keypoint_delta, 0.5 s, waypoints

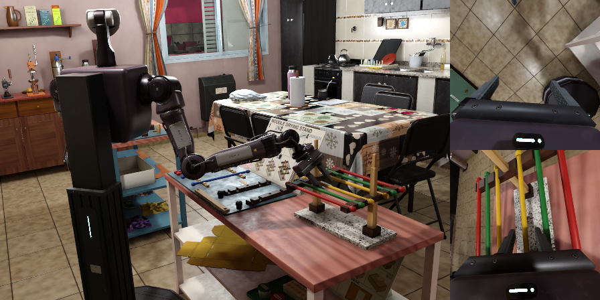R 334 561 1458, 58 78 -22, -76 42 -50, 42. L -764 659 2095, -4 99 15, 93 9 -35, 110. Base. Camera 725, -1 27 96, 100 5 0

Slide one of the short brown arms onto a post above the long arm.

R458465530505495513506495494 L499500500501500500501501500 B500500500
